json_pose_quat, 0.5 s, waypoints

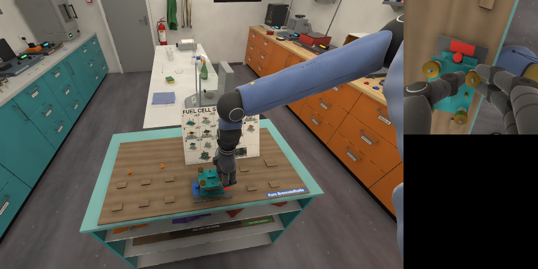R 544 -123 129, 1 0 -100, -96 -28 -1, 12, tips 0 -18 177, 15 16 177, -15 16 178. Base. Head -4 42. Camera 141 -11 755, 74 -4 -67, -6 -100 0
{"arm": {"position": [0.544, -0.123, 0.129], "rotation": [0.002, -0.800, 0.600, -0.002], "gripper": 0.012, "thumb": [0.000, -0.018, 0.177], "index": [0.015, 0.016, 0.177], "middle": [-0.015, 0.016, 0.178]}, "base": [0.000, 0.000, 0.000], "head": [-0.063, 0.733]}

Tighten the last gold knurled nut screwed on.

{"arm": {"position": [0.544, -0.125, 0.129], "rotation": [0.005, -0.435, 0.901, -0.004], "gripper": 0.000, "thumb": [0.000, 0.001, 0.169], "index": [0.015, 0.004, 0.173], "middle": [-0.015, 0.003, 0.172]}, "head": [-0.066, 0.733]}
